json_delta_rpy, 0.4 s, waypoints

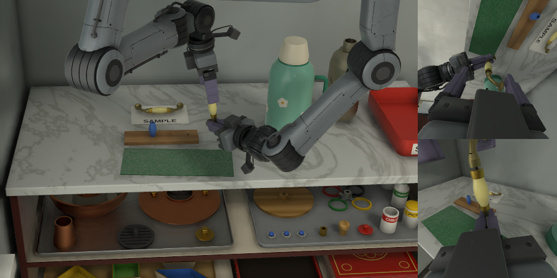R 228 68 109, 78 58 -22, 62 -76 20, 7. L 208 86 226, 12 -17 -98, 97 25 7, 83. Base. Camera -1371 81 1043, 85 0 -52, 2 -100 3

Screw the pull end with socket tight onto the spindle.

{"right": {"position": {"x": -0.3, "y": -0.3, "z": 0.6}, "rotation": {"roll": 0.5, "pitch": 0.3, "yaw": 0.2}, "grip": 0.00}, "left": {"position": {"x": 0.2, "y": 0.5, "z": 0.7}, "rotation": {"roll": -1.8, "pitch": 9.4, "yaw": 46.5}, "grip": 0.48}, "base": {"forward": 0.2, "left": 0.2, "turn_left": -0.1}}
